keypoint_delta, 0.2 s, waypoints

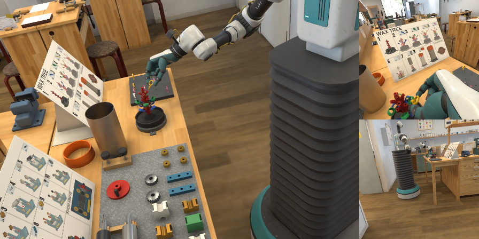R -212 647 1104, -42 71 -56, -80 0 60, 8, tips 15 31 124, 15 63 125, 7 44 69, -10 41 61, -22 40 55. Base. Camera 1657, -10 60 79, 99 16 0

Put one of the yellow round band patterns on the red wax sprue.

R498505497492497504506498494t501504499i501496499m500500500r500499500l500500500 B500500500
